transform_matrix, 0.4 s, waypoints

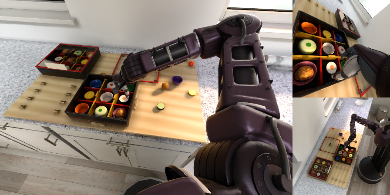R 477 -144 1004, 0 -1 -100, 98 18 0, 37, tips 13 5 105, 13 73 106, 6 37 62, -8 34 55, -18 33 50. Base. Camera 115 -42 1420, 53 -32 -79, -52 -85 0
matrix: -0.181 0.983 0.003 0.477 0.983 0.182 -0.008 -0.144 -0.008 0.001 -1.000 1.004; gripper: 0.037; thumb: 0.013 0.005 0.105; index: 0.013 0.073 0.106; middle: 0.006 0.037 0.062; ring: -0.008 0.034 0.055; little: -0.018 0.033 0.050
base: 0.000 0.000 0.000

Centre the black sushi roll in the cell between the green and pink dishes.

matrix: -0.181 0.983 0.003 0.476 0.983 0.181 -0.006 -0.144 -0.007 0.002 -1.000 0.998; gripper: 0.033; thumb: 0.013 0.009 0.105; index: 0.013 0.070 0.106; middle: 0.006 0.037 0.060; ring: -0.008 0.034 0.053; little: -0.018 0.033 0.049
